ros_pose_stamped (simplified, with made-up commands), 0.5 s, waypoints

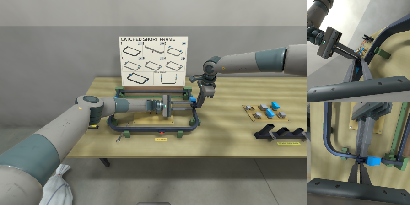R 658 -269 88, 0 0 -100, 100 0 0, 8. L 659 -220 84, -1 -100 0, -60 0 -80, 20. Base. Head 0 45. Camera 138 -2 638, 70 0 -71, 0 -100 0
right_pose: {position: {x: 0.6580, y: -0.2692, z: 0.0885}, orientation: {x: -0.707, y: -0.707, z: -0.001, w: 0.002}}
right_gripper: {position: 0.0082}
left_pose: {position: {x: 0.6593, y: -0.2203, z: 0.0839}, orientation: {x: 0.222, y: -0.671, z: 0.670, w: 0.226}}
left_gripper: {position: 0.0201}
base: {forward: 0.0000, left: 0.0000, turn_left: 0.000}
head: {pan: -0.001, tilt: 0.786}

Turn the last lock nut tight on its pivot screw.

right_pose: {position: {x: 0.6579, y: -0.2694, z: 0.0885}, orientation: {x: -0.707, y: -0.707, z: -0.001, w: 0.002}}
right_gripper: {position: 0.0002}
left_pose: {position: {x: 0.6596, y: -0.2199, z: 0.0840}, orientation: {x: 0.592, y: -0.387, z: 0.387, w: 0.591}}
left_gripper: {position: 0.0161}
